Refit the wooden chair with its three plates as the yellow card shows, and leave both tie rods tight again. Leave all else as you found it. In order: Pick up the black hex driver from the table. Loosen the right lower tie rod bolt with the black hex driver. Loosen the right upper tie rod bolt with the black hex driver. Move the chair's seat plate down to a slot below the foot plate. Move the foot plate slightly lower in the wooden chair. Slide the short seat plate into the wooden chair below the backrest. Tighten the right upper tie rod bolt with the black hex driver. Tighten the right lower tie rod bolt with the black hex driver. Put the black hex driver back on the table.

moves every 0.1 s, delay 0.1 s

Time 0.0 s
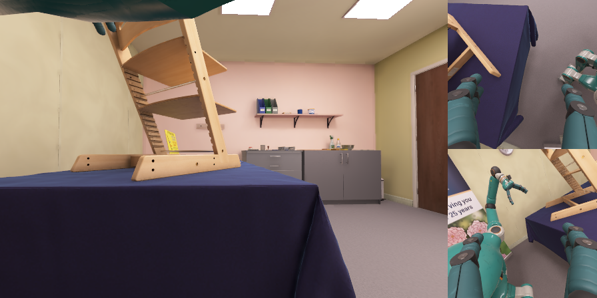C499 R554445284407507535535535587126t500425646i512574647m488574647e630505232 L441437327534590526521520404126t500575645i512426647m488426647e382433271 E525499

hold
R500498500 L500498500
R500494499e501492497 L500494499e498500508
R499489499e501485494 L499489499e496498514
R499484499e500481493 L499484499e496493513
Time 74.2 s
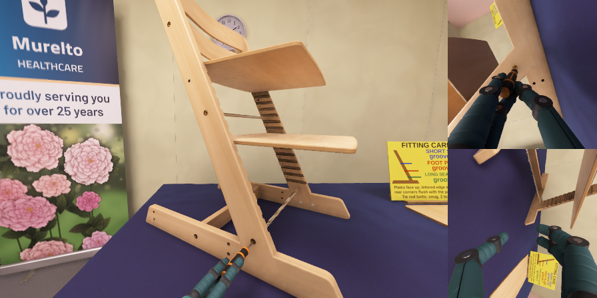C507 R605536312482550585489413549046t500468645i512531647m488532646e639481196 L500570331553496585466591525000t500492648i512465658m488491655e435561215 E505507

Lt500470476
Lt500469474m500494501
Lt500468474m500494501
Lt500470476
Lt500468474
Lm500494502
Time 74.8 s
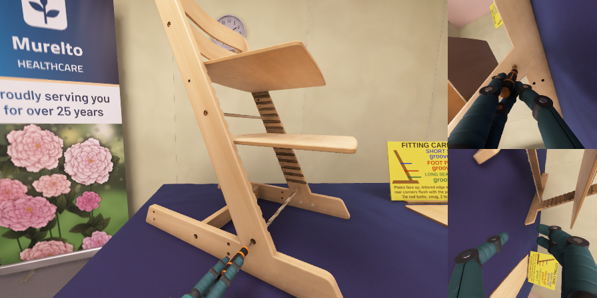C507 R605536312482550585489413549046t500468645i512531647m488532646e639481196 L500570331553496585466591525000t500492648i512465658m488491655e435561216 E505507

Lt500470476
L501500501
L501499502t500469474m500494501
Lt500468474m500493501
Lt500470476
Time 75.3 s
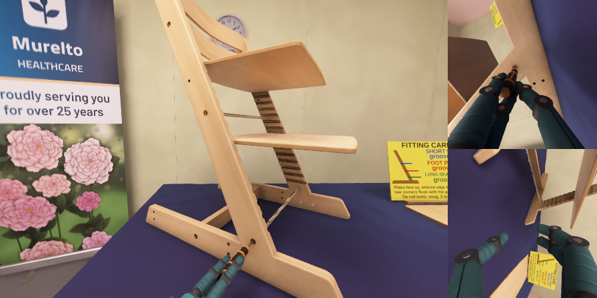C507 R605536312482550585489413549046t500468645i512531647m488532646e639481196 L500570332553496585466591525000t500492648i512465658m488489656e435561216 E505507

Lt500468474m500494501
hold
Lt500470476m500494501
hold
Lt500469474
L501500501t500468474
L501500502t500470476
Lt500468474
Lm500493501
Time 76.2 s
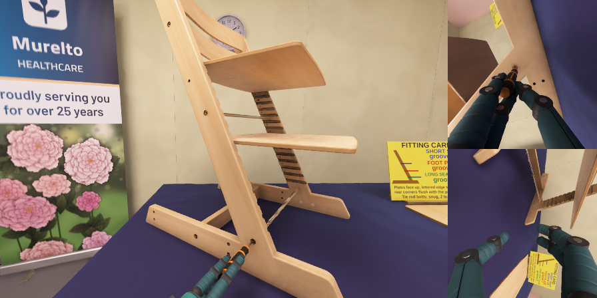C507 R605536312482550585489413549046t500468645i512531647m488532646e639481196 L500570332553496584466591525000t500492648i512465658m488490656e436561217 E505507

Lt500470476
hold
Lt500469474m500493501
Lt500468474
Lt500470476
Lt500468474m500493501
L501499502t500469474
Lt500471476
Lt500470476m500493501
Lt500469475
Lt500471477
Lt500468474
Lm500493501
Lt500470476
L500500500t500469475m500494501
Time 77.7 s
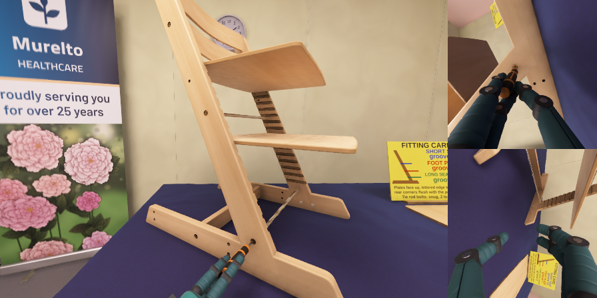C507 R605536312482550585489413549046t500468645i512531647m488532646e639481196 L500570333554496584466591526000t500492647i512465658m488491655e436561217 E505507

L500500499t500470476m500494501
L501499499t500469475m500495501
L502498498t500471477
L502498498t500468474
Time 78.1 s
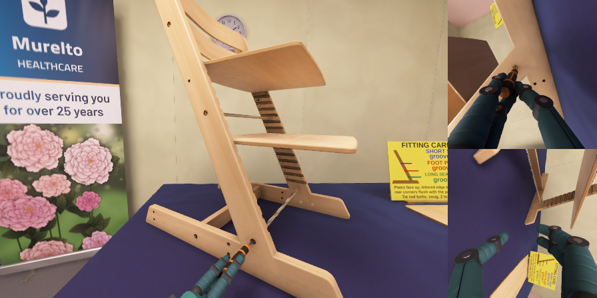C507 R605536311482550585489413549046t500468645i512531647m488532646e639481196 L501570332553496584466591526000t500492647i512465658m488491655e435561217 E505507

hold
L501500501t500470476
L501500502t500469475
Lt500471477m500495502
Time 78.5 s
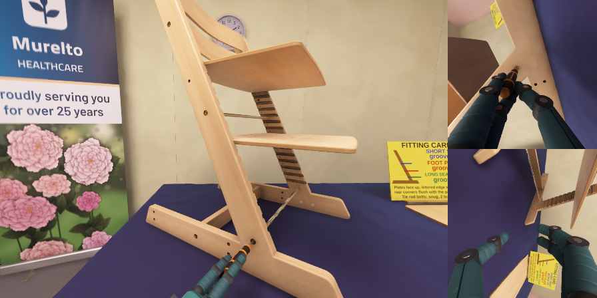C507 R605536312482550585489413549046t500468645i512531647m488532646e639481196 L501569332553496584466591525000t500492647i512465658m488491655e436561217 E505507

Lt500469475
Lt500468474
Lt500470476m500495501
Lt500469475m500494501
Lt500470477m500493501
Lt500468474
L502500502m500494501
L502500503t500470476m500495501
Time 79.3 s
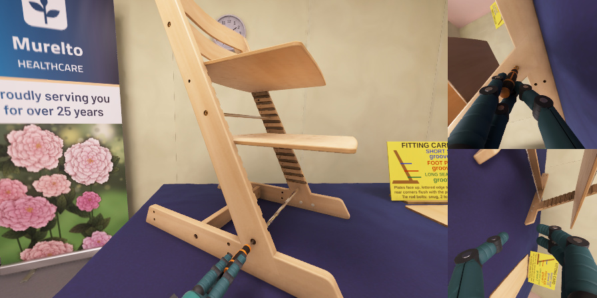C507 R605536312482550585489413549046t500468645i512531647m488532646e639481196 L501569332553496584466591526000t500492647i512465658m488489656e436561217 E505507

L502499503t500469475
Lt500468474m500495501
Lt500470476m500496501
Lt500469475
Lt500470476m500495501
Lt500468474m500493501
Lm500492501
L503500503498500497500t500470476m500494501
L503500502495499493500t500469475
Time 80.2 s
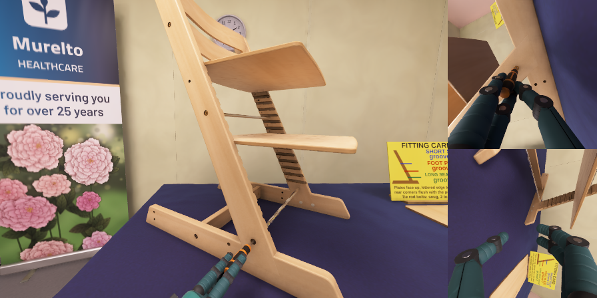C507 R605536312482550585489413549046t500468645i512531647m488532646e639481196 L501569332554496584467591526000t500492647i512465658m488487657e436561217 E505507

L503500502493499491500t500468474m500494501
L504500502492500490500t500470476m500492501
L503500503494500492500t500469475m500491501
Lt500471477m500490501
